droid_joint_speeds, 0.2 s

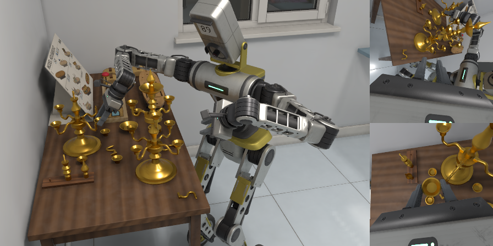R joints 107 72 -100 127 -118 90 84, 439 -344 983, 48 -32 -81, -51 -86 4, 45. L joints 96 61 -70 93 -39 88 -2, 409 185 1136, -12 -79 -61, -66 -39 64, 24. Torso joints 361. Base. Camera 1222 833 1743, -64 -58 -50, -67 75 -1

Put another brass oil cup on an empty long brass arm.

[-0.05, 0.24, 0.00, 0.55, -0.35, 0.51, 0.85, 0.68, 0.00, 0.00, 0.00, 0.00, 0.00, 0.00, 0.00, 0.78, 0.000, 0.000, 0.000, 0.00]
